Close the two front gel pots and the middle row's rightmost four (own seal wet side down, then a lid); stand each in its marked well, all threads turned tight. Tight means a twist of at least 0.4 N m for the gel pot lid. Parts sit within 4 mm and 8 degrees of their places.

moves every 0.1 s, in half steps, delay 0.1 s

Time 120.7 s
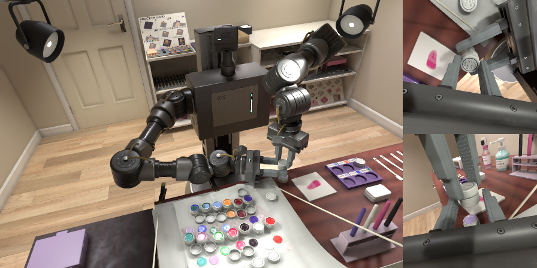C535 R557641396598500480480502402041e426633397 L554637396500600500428500570030e591560448

R500498500500500500460
R500498503500500500469
hold
hold
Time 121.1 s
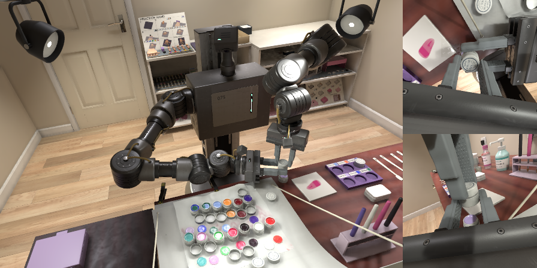C535 R557641395598500480480502402030e426633397 L554637396500600500415500552030e591560448

hold
hold
L500500500499542501500
L501500499499586501500e492480517
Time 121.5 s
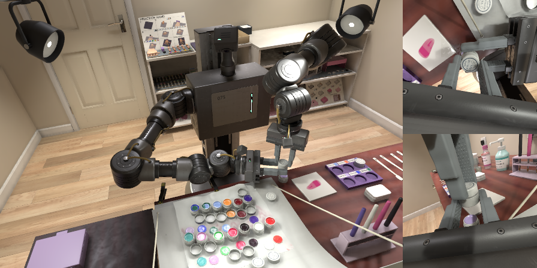C535 R557641396598500480480502402030e426633397 L554637396500600500416500554030e591560448

L501500499500610500500
L500500500499612499500
L499500499497610500500
R500500500 L499500499497610500500
